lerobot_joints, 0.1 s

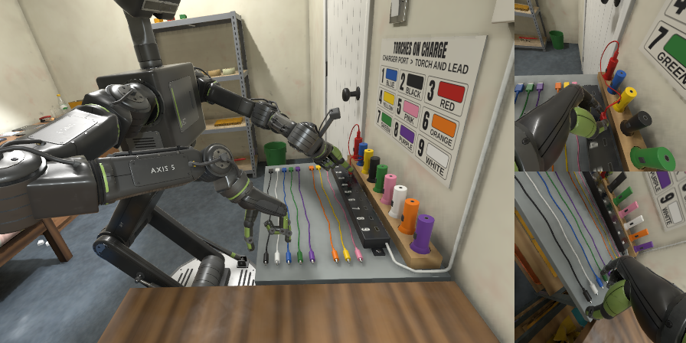R joints 47 87 -68 134 44 -55 32, 366 -328 845, 2 -26 -97, 91 41 -9, 48, tips 15 3 125, 15 90 125, 6 43 74, -10 40 66, -21 39 59. L joints 64 -9 -77 62 13 -110 173, 590 -19 866, 71 -4 -70, 10 -98 16, 3, tips 15 -34 124, 16 -61 125, 7 -45 63, -10 -43 55, -22 -42 50. Torso joints 382. Base. Camera 440 -769 1241, -17 88 -44, 99 13 -11
{"right_j1.pos": 47.0, "right_j2.pos": 86.5, "right_j3.pos": -68.0, "right_j4.pos": 134.4, "right_j5.pos": 44.3, "right_j6.pos": -55.0, "right_j7.pos": 31.8, "right_grip.pos": 50, "right_thumb_x.pos": 15.0, "right_thumb_y.pos": 3.5, "right_thumb_z.pos": 124.6, "right_index_x.pos": 15.0, "right_index_y.pos": 90.5, "right_index_z.pos": 125.4, "right_middle_x.pos": 6.4, "right_middle_y.pos": 43.4, "right_middle_z.pos": 74.2, "right_ring_x.pos": -10.2, "right_ring_y.pos": 40.1, "right_ring_z.pos": 65.9, "right_little_x.pos": -21.4, "right_little_y.pos": 38.8, "right_little_z.pos": 59.4, "left_j1.pos": 64.4, "left_j2.pos": -9.0, "left_j3.pos": -77.2, "left_j4.pos": 62.1, "left_j5.pos": 13.0, "left_j6.pos": -110.1, "left_j7.pos": 172.7, "left_grip.pos": 4, "left_thumb_x.pos": 15.3, "left_thumb_y.pos": -34.1, "left_thumb_z.pos": 124.1, "left_index_x.pos": 15.5, "left_index_y.pos": -60.5, "left_index_z.pos": 124.9, "left_middle_x.pos": 6.9, "left_middle_y.pos": -44.7, "left_middle_z.pos": 63.0, "left_ring_x.pos": -10.3, "left_ring_y.pos": -42.7, "left_ring_z.pos": 55.5, "left_little_x.pos": -22.0, "left_little_y.pos": -42.1, "left_little_z.pos": 50.5, "t1.pos": 381.7, "forward.pos": 0.0, "left.pos": 0.0, "turn_left.pos": 0.0}

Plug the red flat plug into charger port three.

{"right_j1.pos": 47.0, "right_j2.pos": 86.5, "right_j3.pos": -68.0, "right_j4.pos": 134.4, "right_j5.pos": 44.3, "right_j6.pos": -55.0, "right_j7.pos": 31.8, "right_grip.pos": 51, "right_thumb_x.pos": 15.8, "right_thumb_y.pos": 2.9, "right_thumb_z.pos": 124.4, "right_index_x.pos": 15.0, "right_index_y.pos": 89.6, "right_index_z.pos": 125.6, "right_middle_x.pos": 6.4, "right_middle_y.pos": 43.7, "right_middle_z.pos": 73.8, "right_ring_x.pos": -10.2, "right_ring_y.pos": 40.0, "right_ring_z.pos": 66.0, "right_little_x.pos": -21.1, "right_little_y.pos": 38.8, "right_little_z.pos": 59.4, "left_j1.pos": 64.0, "left_j2.pos": -9.2, "left_j3.pos": -77.1, "left_j4.pos": 61.7, "left_j5.pos": 12.6, "left_j6.pos": -110.4, "left_j7.pos": 173.7, "left_grip.pos": 0, "left_thumb_x.pos": 16.4, "left_thumb_y.pos": -49.1, "left_thumb_z.pos": 119.1, "left_index_x.pos": 17.7, "left_index_y.pos": -44.9, "left_index_z.pos": 119.3, "left_middle_x.pos": 6.9, "left_middle_y.pos": -44.7, "left_middle_z.pos": 63.0, "left_ring_x.pos": -10.4, "left_ring_y.pos": -42.9, "left_ring_z.pos": 55.2, "left_little_x.pos": -21.3, "left_little_y.pos": -41.3, "left_little_z.pos": 51.1, "t1.pos": 381.7, "forward.pos": 0.1, "left.pos": 0.1, "turn_left.pos": 0.0}
